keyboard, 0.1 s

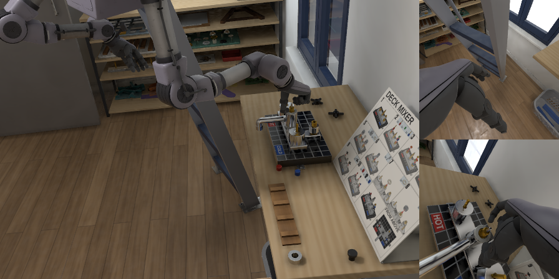R 219 731 1236, 1 100 0, 78 -1 63, 28, tips 15 17 108, 24 77 110, 5 44 72, -11 40 64, -27 38 58. L -347 649 1519, 39 84 -38, -20 -33 -92, 96, tips 15 12 123, 26 -105 124, 5 -106 125, -16 -106 122, -40 -102 103. Base. Camera 867, -5 56 83, 100 10 0

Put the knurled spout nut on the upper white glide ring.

R> a3 r7 s18 e3 ring 0 0 1
